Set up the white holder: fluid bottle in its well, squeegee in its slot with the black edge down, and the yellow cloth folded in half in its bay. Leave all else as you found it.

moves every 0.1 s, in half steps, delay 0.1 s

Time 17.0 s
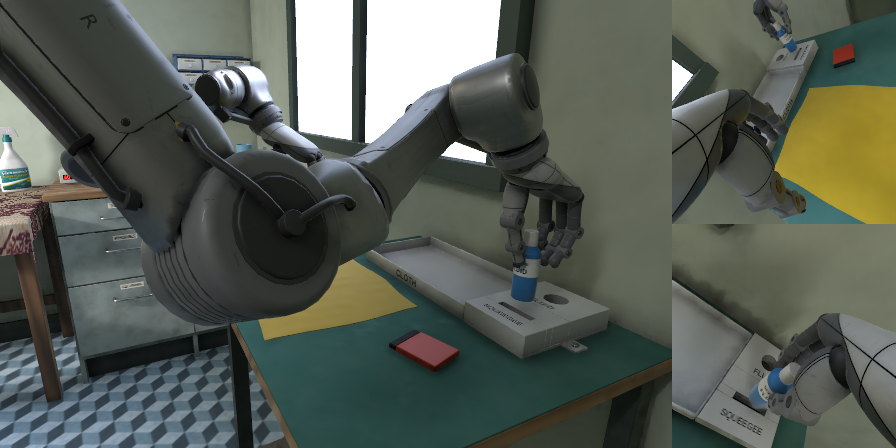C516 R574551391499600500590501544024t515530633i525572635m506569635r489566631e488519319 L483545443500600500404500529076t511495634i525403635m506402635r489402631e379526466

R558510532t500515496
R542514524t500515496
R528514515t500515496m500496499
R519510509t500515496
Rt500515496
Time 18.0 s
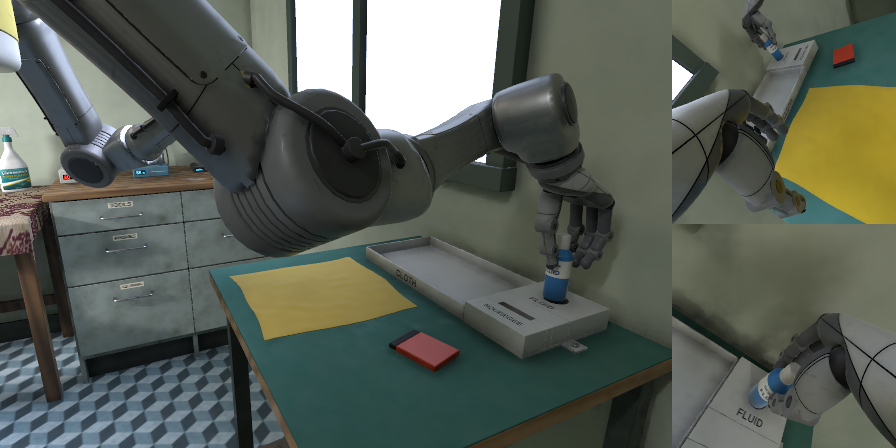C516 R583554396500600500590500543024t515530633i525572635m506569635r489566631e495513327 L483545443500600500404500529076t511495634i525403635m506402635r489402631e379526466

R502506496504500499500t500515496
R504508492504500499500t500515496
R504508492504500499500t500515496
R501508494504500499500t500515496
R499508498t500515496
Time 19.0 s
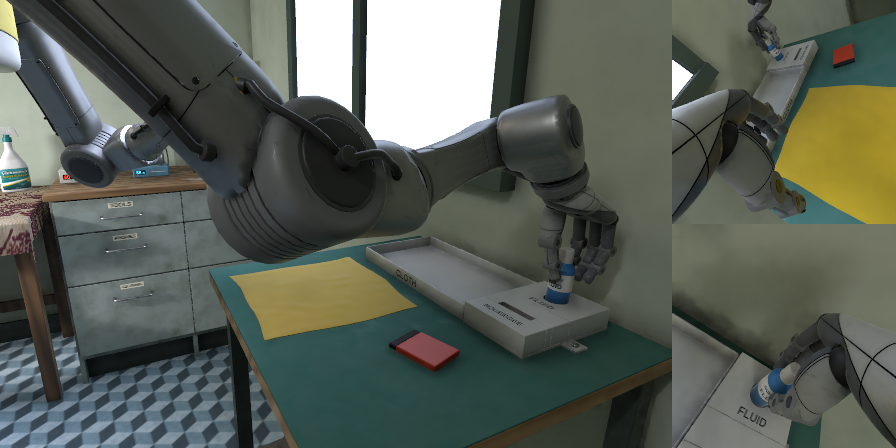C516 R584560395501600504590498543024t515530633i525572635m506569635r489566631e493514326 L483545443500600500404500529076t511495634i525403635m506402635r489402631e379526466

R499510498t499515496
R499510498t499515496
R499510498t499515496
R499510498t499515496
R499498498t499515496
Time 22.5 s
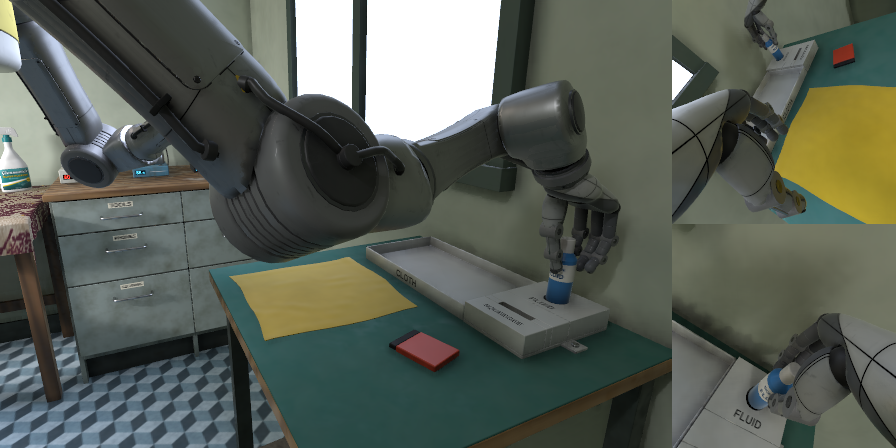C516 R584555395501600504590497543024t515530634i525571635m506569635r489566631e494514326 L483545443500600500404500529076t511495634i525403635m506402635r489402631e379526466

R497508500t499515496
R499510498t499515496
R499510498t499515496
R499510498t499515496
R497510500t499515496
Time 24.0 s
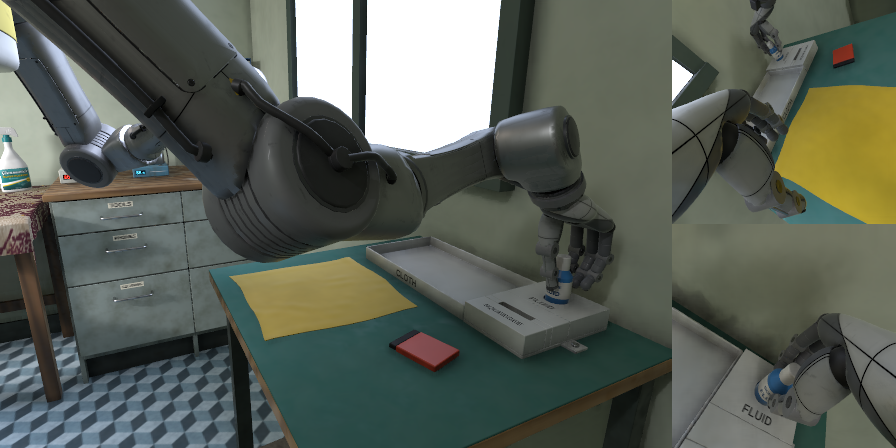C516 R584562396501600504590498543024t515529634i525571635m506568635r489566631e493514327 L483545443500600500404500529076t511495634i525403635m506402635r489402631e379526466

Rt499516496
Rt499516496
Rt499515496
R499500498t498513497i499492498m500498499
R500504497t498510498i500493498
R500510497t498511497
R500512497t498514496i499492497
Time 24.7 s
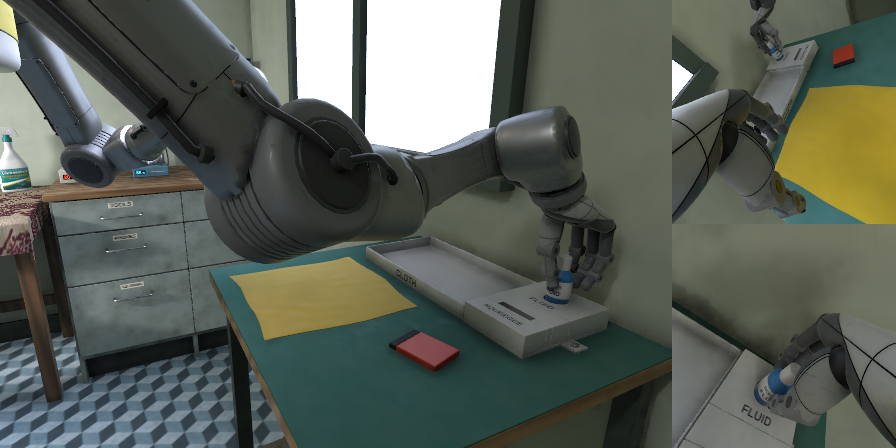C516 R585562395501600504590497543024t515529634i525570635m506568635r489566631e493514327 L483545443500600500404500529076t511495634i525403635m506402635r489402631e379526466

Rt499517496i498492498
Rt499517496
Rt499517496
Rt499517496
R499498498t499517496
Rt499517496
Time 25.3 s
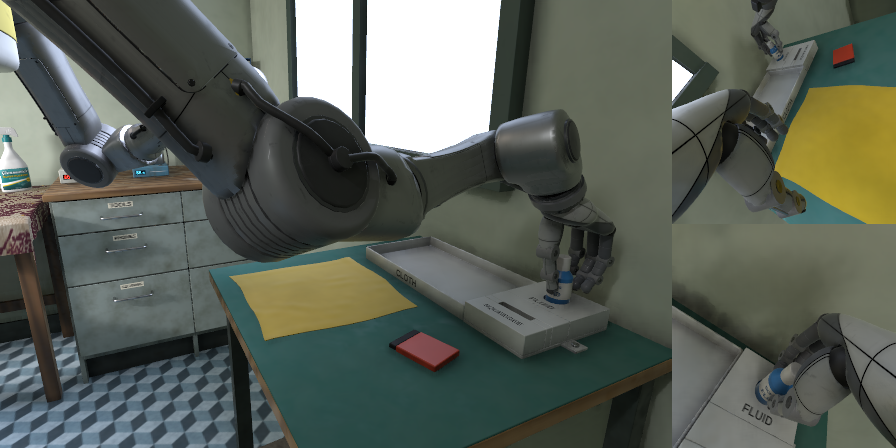C516 R584563395501600504590497544024t515529634i525571635m506568635r489566631e493514327 L483545443500600500404500529076t511495634i525403635m506402635r489402631e379526466

Rt499516495m500497499
Rt499516495
Rt499516496i499491497
R499498498t498516496
Rt498516496
Rt498516496
Rt498516496
Rt498516496
Rt498516496
Rt498516496
Rt498516496
Rt499511497i499493498m500498499
R499504498t500503500i500498500m500499500
R502506499t500499500i500501500m500501500
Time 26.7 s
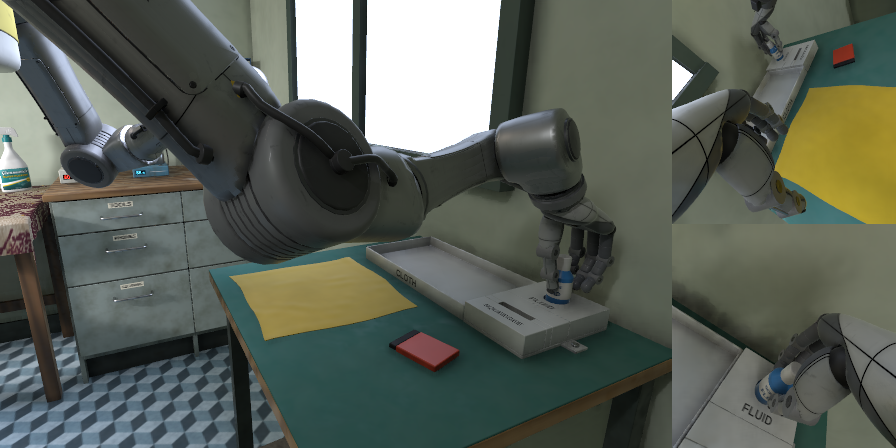C516 R584563395501600504590497543025t515529634i525571635m506568635r489566631e493515327 L483545443500600500404500529076t511495634i525403635m506402635r489402631e379526466

R500506497r500501500
Ri500501500m500502500r500502500
Rt500500499i500502500m500502500r500502500
Rt500498500i500504500m500504500r500504500
Rt499494500i500507500m500509500r500509500
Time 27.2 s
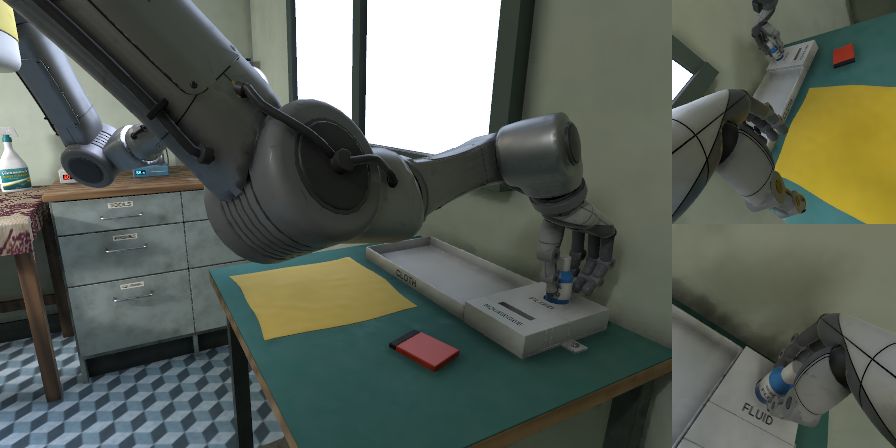C516 R585564395501600504590498543030t515526634i525573635m506571635r489568631e493515327 L483545443500600500404500529076t511495634i525403635m506402635r489402631e379526466

Rt498491500i500510500m500512500r500512500
Rt498490500i500511500m500512500r500513500
Rt498490500i500512500m500511500r500514500
Rt499491500i500510500m500510500r500513500
Ri500505500
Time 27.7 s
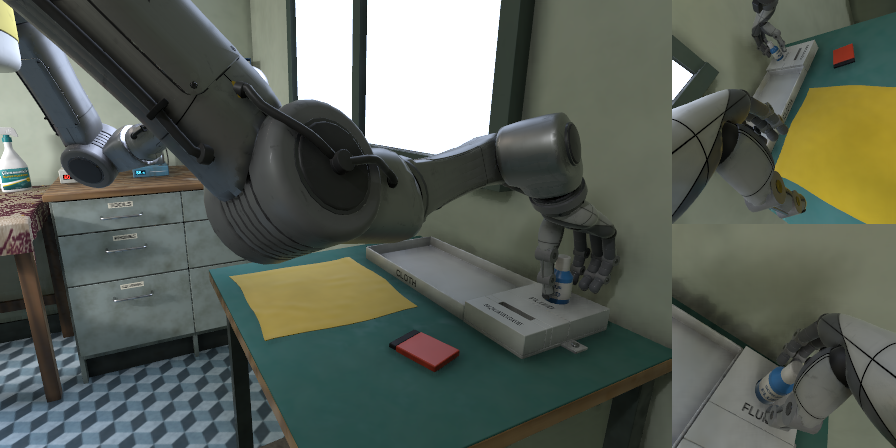C516 R585564395501600504590497543059t512513634i525589635m506588635r489587632e493515327 L483545443500600500404500529076t511495634i525403635m506402635r489402631e379526466

hold
hold
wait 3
R499492498
R499464498
R493436497
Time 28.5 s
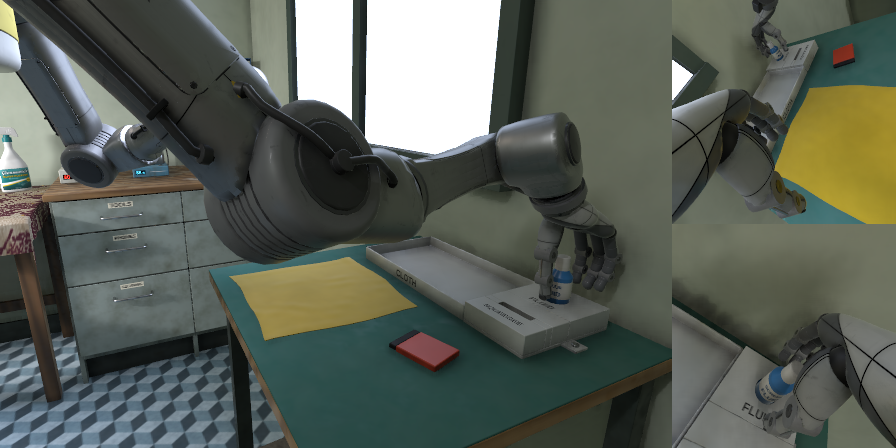C516 R585563395501600504590498543067t512509634i525592635m506593635r489593631e493514327 L483545443500600500404500529076t511495634i525403635m506402635r489402631e379526466

R476420488498496501500
R452426475498492504500
R422454460496488505500
R398488448495486504500
R387518443497484502500
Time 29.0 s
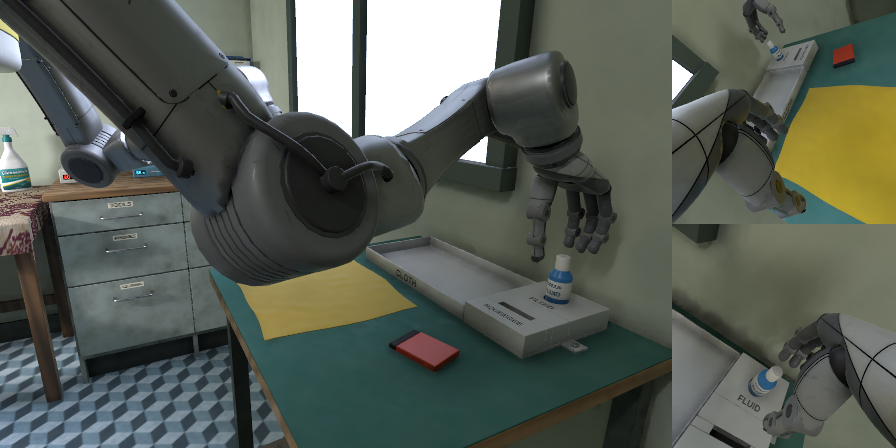C516 R573548389500600502587499549068t512509634i525592635m506593635r489593631e487521315 L483545443500600500404500529076t511495634i525403635m506402635r489402631e379526466

R386532442498482501500
R389538442498482501500
R394544446497482502500
R403564451497482502500e430524427
R419578460498484501500
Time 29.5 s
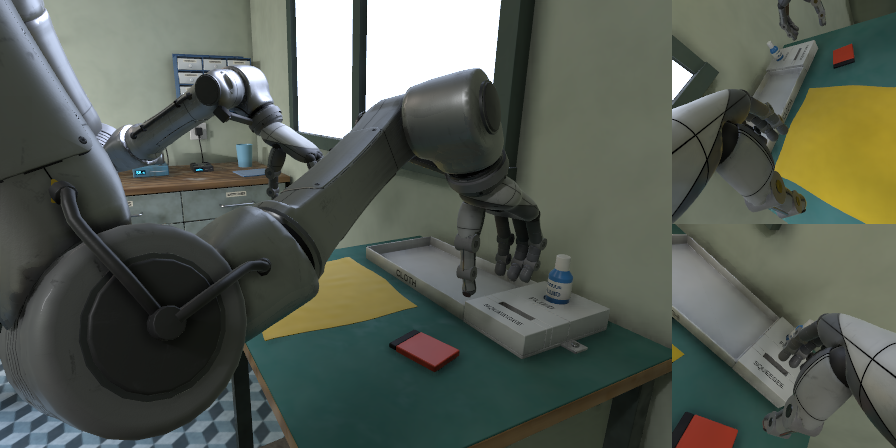C516 R545556375500600500579500561068t512509634i525592635m506593635r489593631e467531296 L483545443500600500404500529076t511495634i525403635m506402635r489402631e379526466

R442576471498488501500
R463558483500490503500
R481532491
R493510497500498500500
hold
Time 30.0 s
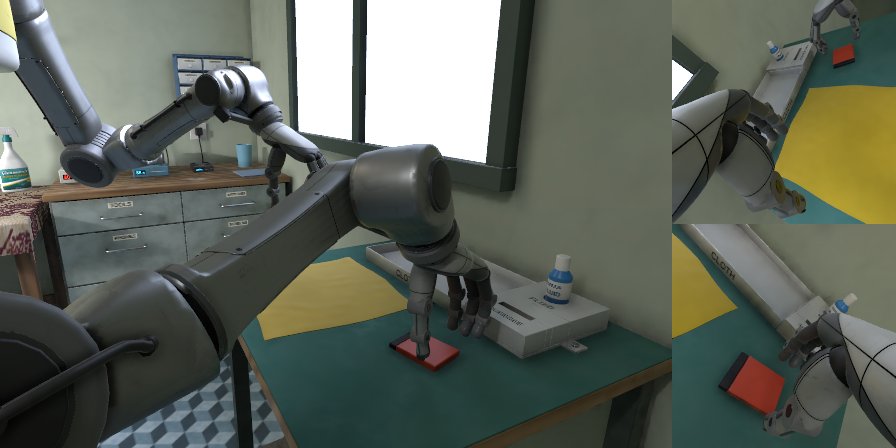C516 R534571370499600500573501568068t512509634i525592635m506593635r489593631e458533289 L483545443500600500404500529076t511495634i525403635m506402635r489402631e379526466

hold
hold
R499504498
R497508500502502499500
R494510499
R494510499
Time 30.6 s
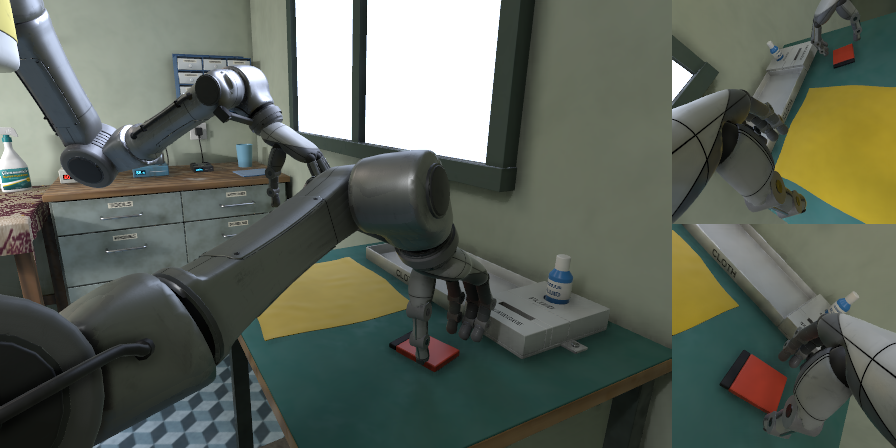C516 R534573370500600500574500567068t512509634i525592635m506593635r489593631e457533289 L483545443500600500404500529076t511495634i525403635m506402635r489402631e379526466

R497510500502500499500
R500510500
R499510498
R499510498
R499510498
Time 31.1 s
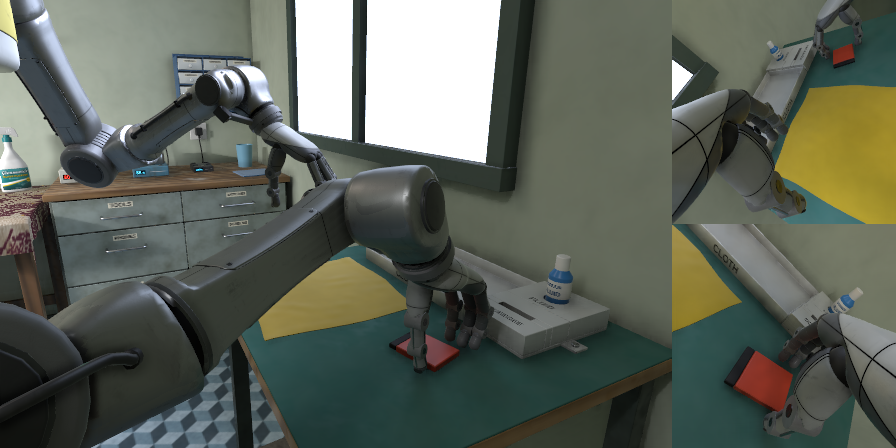C516 R534576370501600501574499567068t512509634i525592635m506593635r489593631e456534289 L483545443500600500404500529076t511495634i525403635m506402635r489402631e379526466

R499498498
Rt500501500
hold
hold
hold
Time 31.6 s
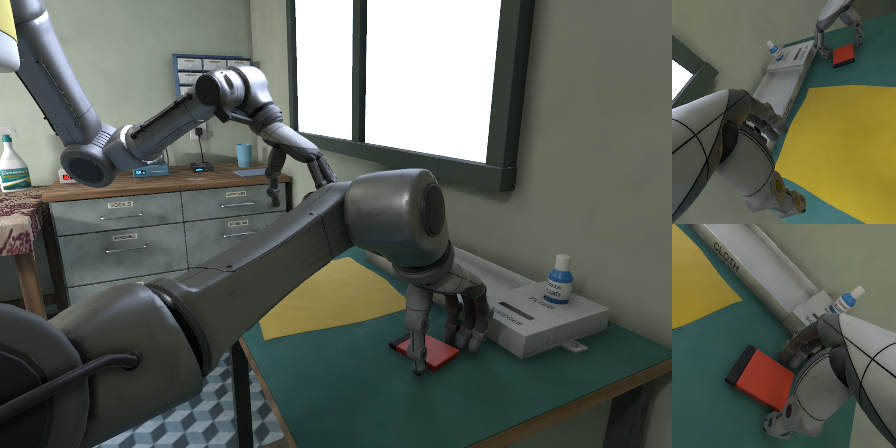C516 R534576370501600501574499567068t512509634i525592635m506593635r489593631e456534289 L483545443500600500404500529076t511495634i525403635m506402635r489402631e379526466

hold
hold
R498500501
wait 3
R499500498t501504500i500496500m500497500r500497500
Rt501506500i500494500m500495500r500495500
Ri500494500r500495500
Rt501506500i500495500m500495500r500495500
Ri500495500m500495500r500495500
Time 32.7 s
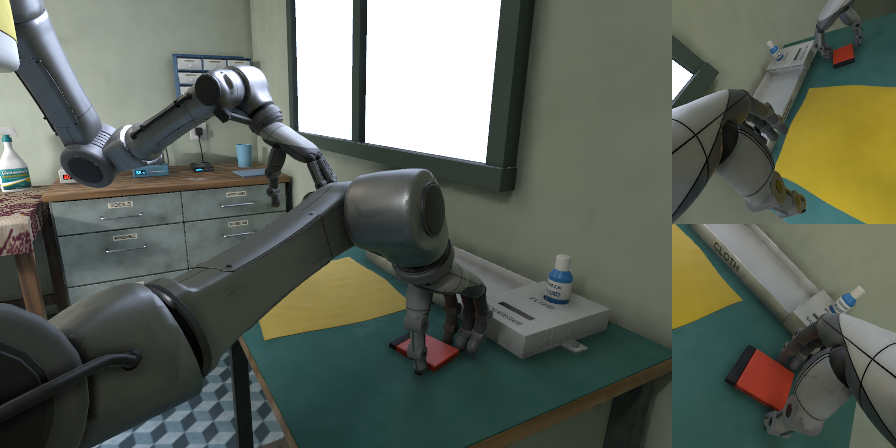C516 R534576370500600500574499567061t512511634i525586635m506589635r489588631e456534289 L483545443500600500404500529076t511495634i525403635m506402635r489402631e379526466

Rt501505500i500495500r500495500
Rt501505500i500495500m500495500r500495500
Rt501506500i500496500m500495500r500495500
Rt500501500i500501500m500496500r500495500
Rt500501500i499500500m500501500r500496500
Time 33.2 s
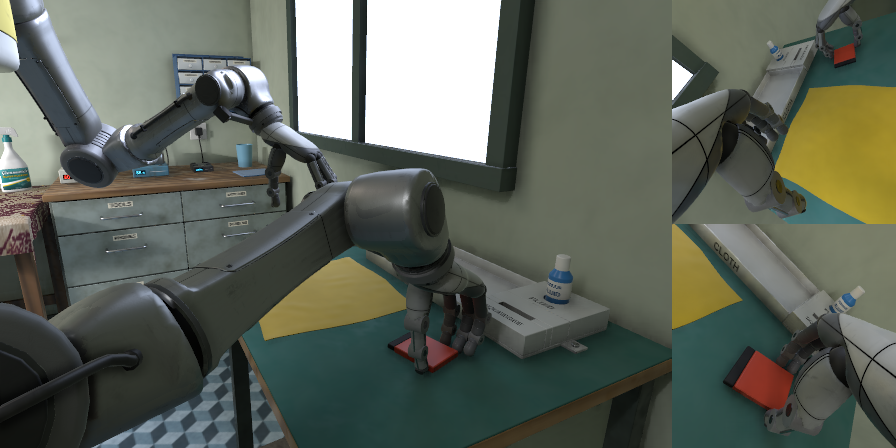C516 R534576370500600501574499567053t512513634i525582635m506582635r489579631e456534289 L483545443500600500404500529076t511495634i525403635m506402635r489402631e380526466

Rt500506500i499498500m501500500
Rt501511500i499494500m500499500
R500484500t501512499i500494499m500497499
R501452502499496498500t501512499i500493499m500496499r500499500
R507430507495482494500t500511499i500492499m500495499
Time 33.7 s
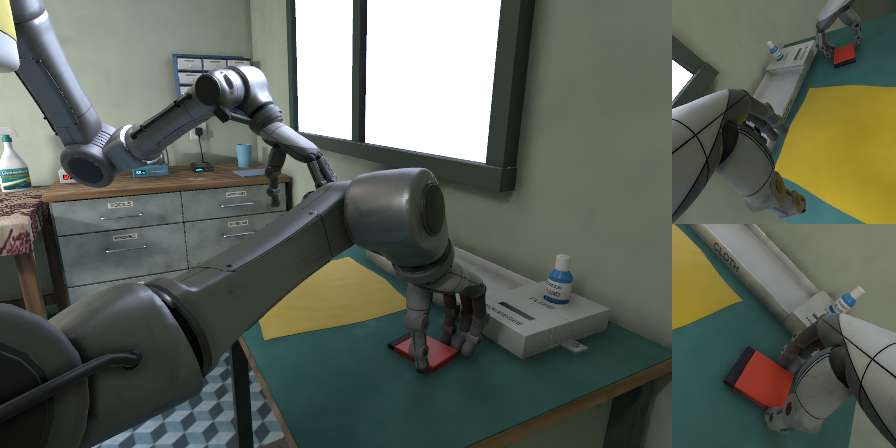C516 R534574370501600501574499567051t513515634i525582635m507582635r489577631e457533289 L483545443500600500404500529076t511495634i525403635m506402635r489402631e379526466

R518430514489462488500t500511499r500499500
R524438520483450480500t500511499
R524444520481446474500t500511499
R523452518482448468500t500511499i499493499
R525462521484452465500t500511499
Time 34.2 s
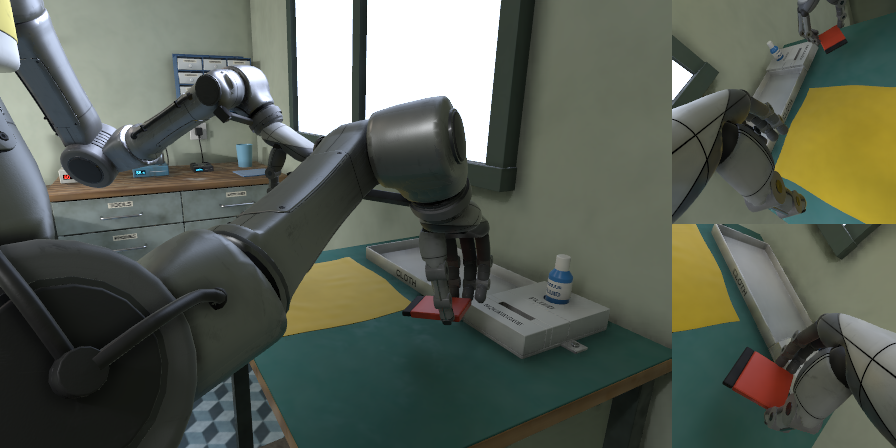C516 R541557375522597490540500592051t513514634i525581636m507581635r489576631e475524284 L483545443500600500404500529076t511495634i525403635m506402635r489402631e379526466

R528474522486454461500t500511499
R529484523488454457500t500511499
R531488522491456457500t500511499
R531490522494458455500t500511499
R531492519498460452500t500511499
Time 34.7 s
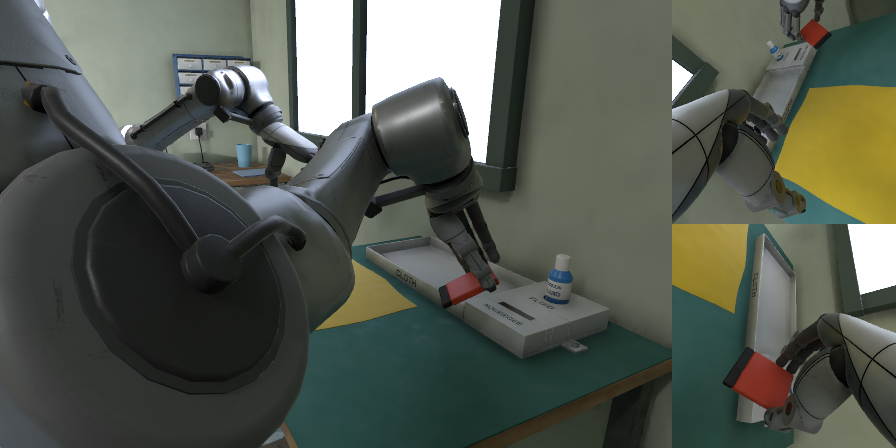C516 R550552380556583495505503600051t513514634i525581636m507581635r489576631e484517280 L483545443500600500404500529076t511495634i525403635m506402635r489402631e379526466

R528492519501460450500t500511499
R529494516504460450500t500511499
R529498516505460449500t500511499m500496500
R531508515508462450500t500511499
R530520511513464449500t500511499
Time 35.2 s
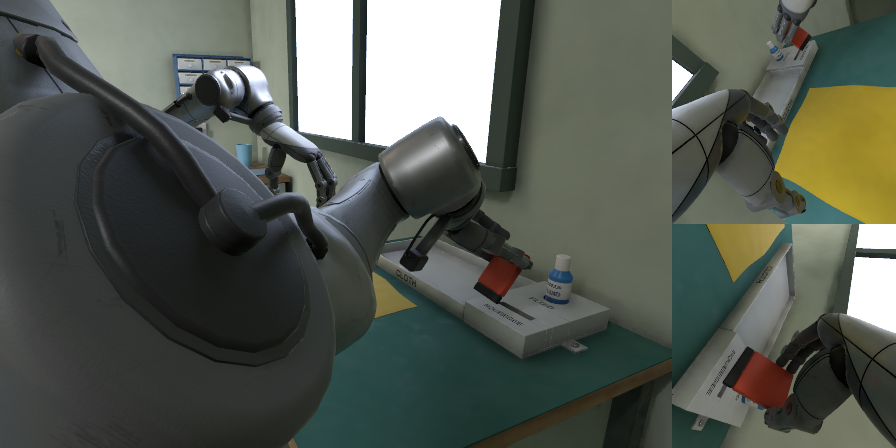C516 R559549386584550521472508596051t513514634i525581636m507582636r489576631e484515276 L483545443500600500404500529076t511495634i525403635m506402635r489402631e379526466

R525526507514468455500t500511499
R518522504511476465500t500511499
R511512502506484478500t500511499
R503506500502492489500t500511499
R500500500t500511499
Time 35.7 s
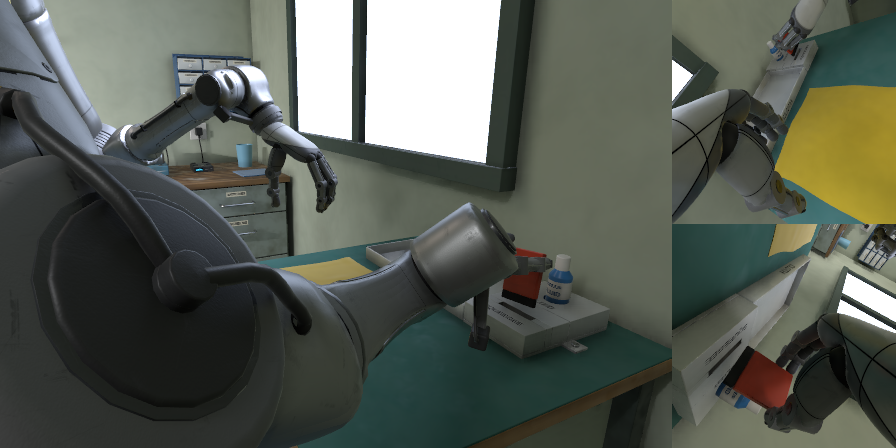C516 R565553389588521543454512588051t513514634i525581636m507581636r489576631e481519279 L483545443500600500404500529076t511495634i525403635m506402635r489402631e379526466

Rt500511499
Rt500511499
R497500500t500511499
R497506500502500499500t499511499
R497510500t499511499
R497510500t499511499i500493499
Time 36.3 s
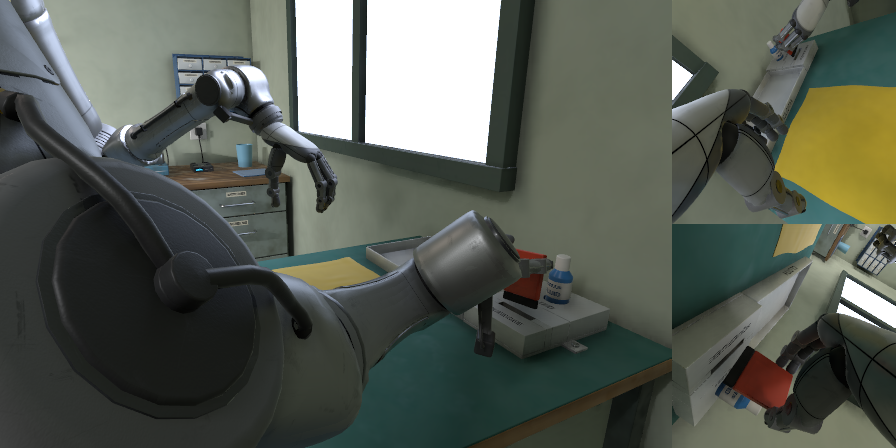C516 R565554389588520543454512588051t513514634i525581636m507581636r489576631e480520280 L483545443500600500404500529076t511495634i525403635m506402635r489402631e379526466

R497508500t499511499
R493508500t499511499
R491506501t499511499m499496499
R492504503t499511499
R496502501t499511499
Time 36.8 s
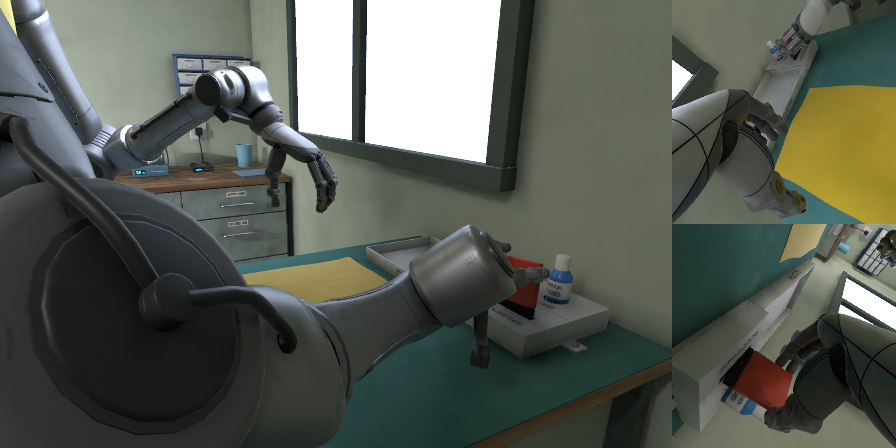C516 R564557389588520543454512588051t513514634i526581636m507581636r489576631e478521281 L483545443500600500404500529076t511495634i525403635m506402635r489402631e379526466

R498504497504502502500t499512499
R500504493510502503500t499512499i499494499
R501506492511502505500t499512499
R501506492511502505500t499512499
R499508496510502503500t499512499
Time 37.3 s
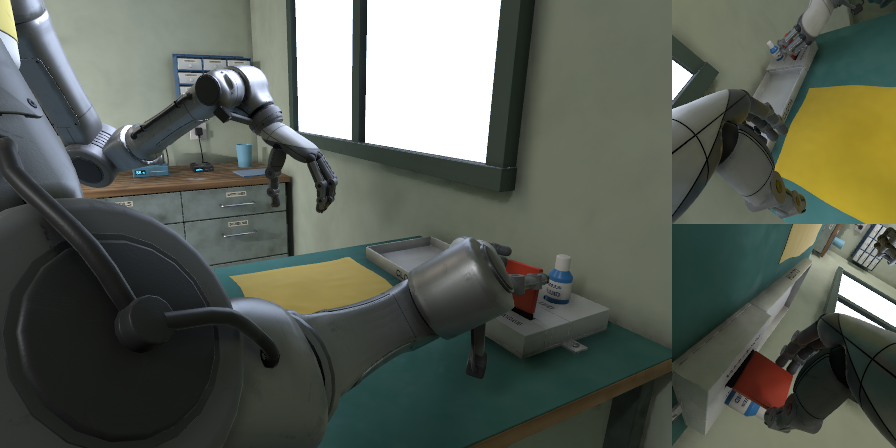C516 R564558388588520543455506589051t513514634i525581636m506581636r489576631e475523282 L483545443500600500404500529076t511495634i525403635m506402635r489402631e379526466

R498510497508502497500t499512499
R495510496505502494500t499512499m500496499
R493510497504502495500t499512499
R495510496502500496500t499512499
R496510498t499512499
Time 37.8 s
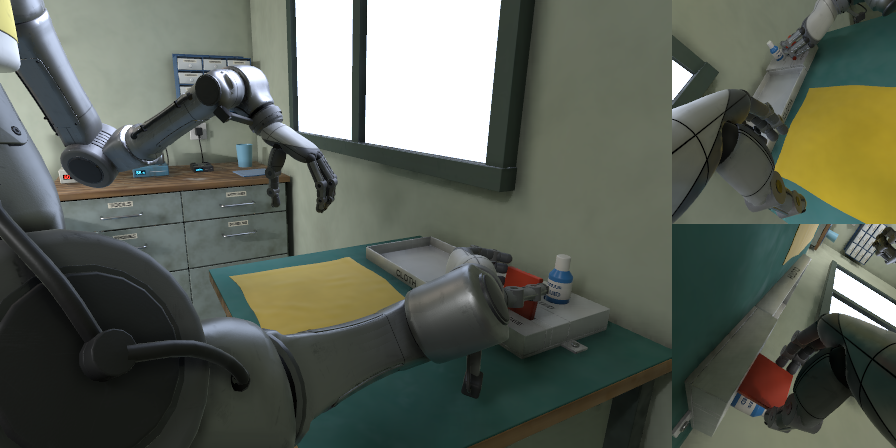C516 R563561388589515543456502590051t513514634i525581636m506581636r489576631e471527285 L483545443500600500404500529076t511495634i525403635m506402635r489402631e379526466

R496510498t499512499
R496508498t499512499
R499508498t499512499
Rt499512498
R499498498t499512498
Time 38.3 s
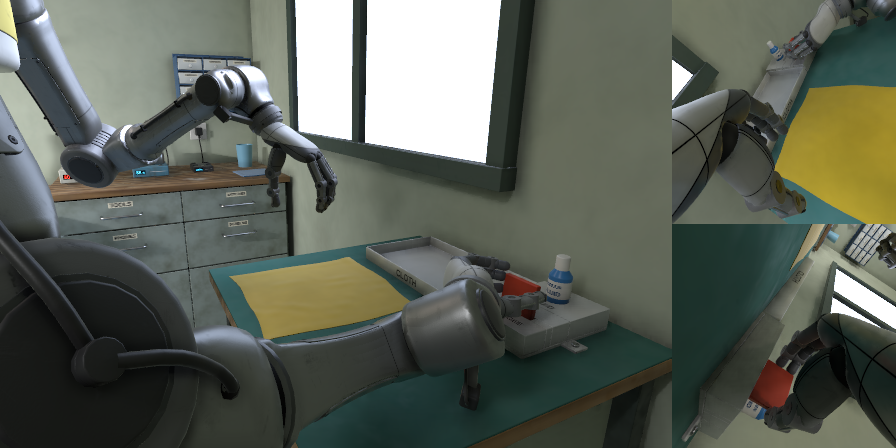C516 R563563387589514543456502590051t513514634i525581636m506581635r489576631e470527286 L483545443500600500404500529076t511495634i525403635m506402635r489402631e379526466

Rt499512498
Rt498512499
Rt498512499
Rt498512499
Rt498512499
Rt498511499m500497499
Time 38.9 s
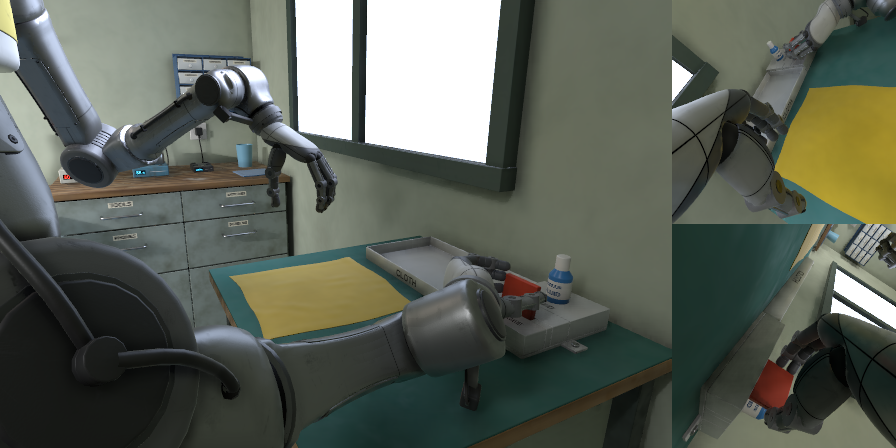C516 R563563387589515543456502590052t512513634i525581636m506581636r489576631e470527286 L483545443500600500404500529076t511495634i525403635m506402635r489402631e379526466

R498498501t499505500i500497500m500498500
Rt500500499i500501500m500500501
Rt500499500m500501500r500501500
Ri500501500
Ri500501500m500501499r500502500
Rt500499500i500502500m500502500r500502500
Rt499495500i500506500m500506500r500506500
Rt499493500i500510500m500510500r500512500
Rt499492500i500512500m500512500r500516500
Ri500509500m500509500r500515500
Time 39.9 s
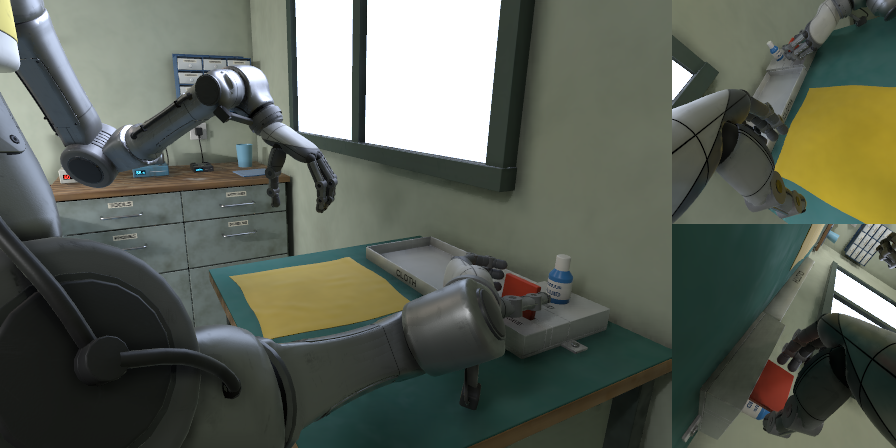C516 R563563387589515543456502590068t511506634i525591636m506591635r489586632e470527286 L483545443500600500404500529076t511495634i525403635m506402635r489402631e379526466

Rt500498500
Rt500501500
hold
hold
R481492491 L499502498500496500500
R455480478500502500500 L499508498502490499500
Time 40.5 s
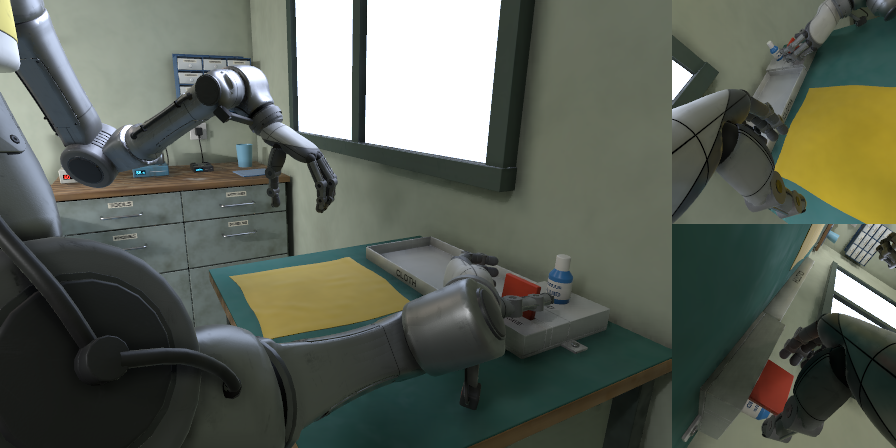C516 R563563387589515543456502590077t511504634i525597636m506597635r489598632e470527285 L483545443500600500404500529076t511495634i525403635m506402635r489402631e379526465

R433466479497516512500 L496514498503484500500
R426452494494538529500 L496518498504480499500
R428450510492554543500 L499522498504478499500
R433462516492558547500 L498526501504476499500
R435482522494560549500e408540618 L498526501504476499500
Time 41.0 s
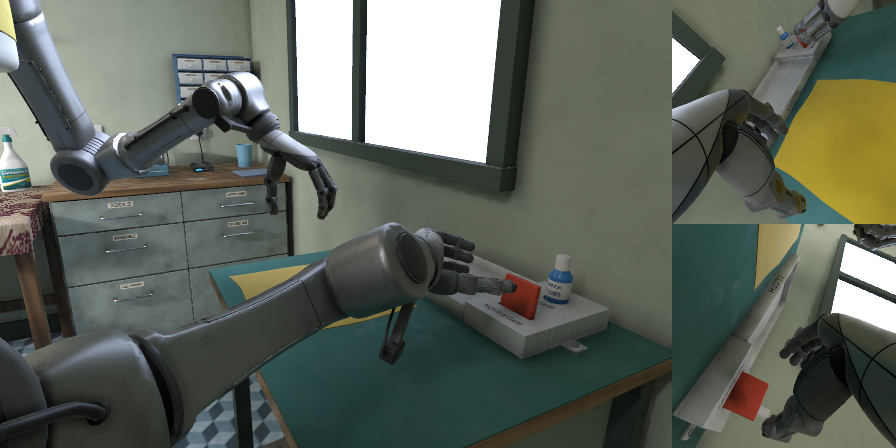C516 R547555385591537517482499598077t511504634i525598636m506597635r489598632e448536289 L483550443500600502401500513076t511495634i525403635m506402635r489402631e378530457

R434500525499560550500e432526621 L500524497504476499500
R434510528505562548500e457512608 L500524497504476499500
R435514527510562547500e480504591 L500524497504476499500
R435516527514560547500e493498576 L499524496504476499500
R435516527518560546500e501496563 L498526497504476499500
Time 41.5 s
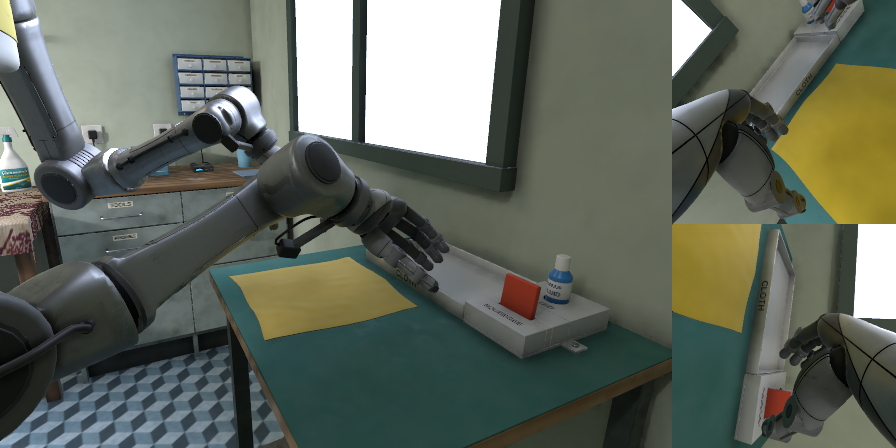C516 R529558389565573477535499594077t511504634i525598636m506597635r489598632e437539314 L483556443499600505400500491076t511495634i525403635m506402635r489402631e377535446

R437516526524560544500e505494551 L499524496504476499500
R438516523529560541500e503496538 L499524496504476499500
R438518520534558537500e498498521 L500524497504476499500
R438518517536558533500e493500507 L500524497504476499500
R443516514534552527500e490500500 L499520498506478501500
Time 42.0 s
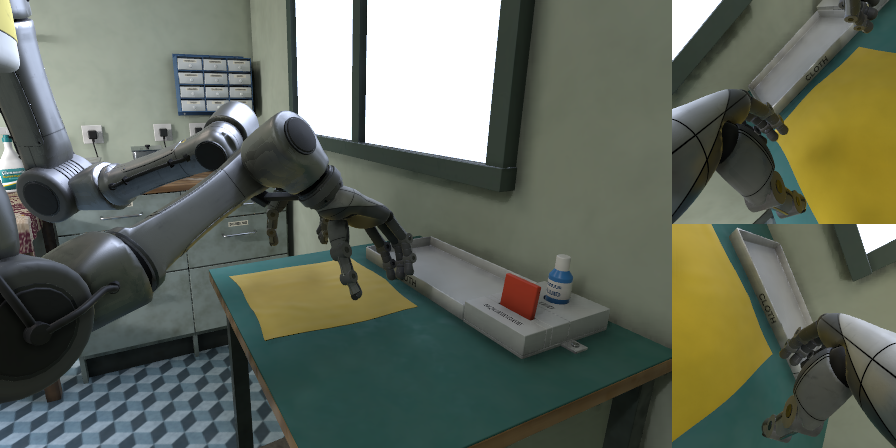C516 R510564396516596479581499558077t511504634i525598636m506597635r489598632e436538321 L483564443498600508406501467076t511495634i525403635m506402635r489402631e377537436

R455514510527540520500e490502497 L498514497503484500500e505502489
R472508505517524513500e493502497 L499508498503490500500e504500505
R488502504
L499500498
R499498498500500500500
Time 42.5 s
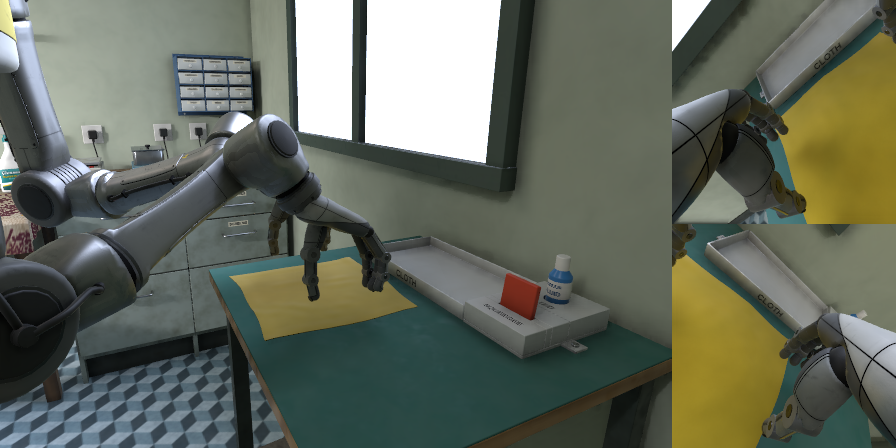C516 R503566399504599491591500541077t511504634i525598636m506597635r489598632e434539321 L483566443497599510409501459076t511495634i525403635m506402635r489402631e377538434

hold
R499508498502500499500e512500489 L499506498
R500522497e526500474 L500520497499500498500
R502532496500500497500e535500467 L500532497
R500536497e537500466 L500536497
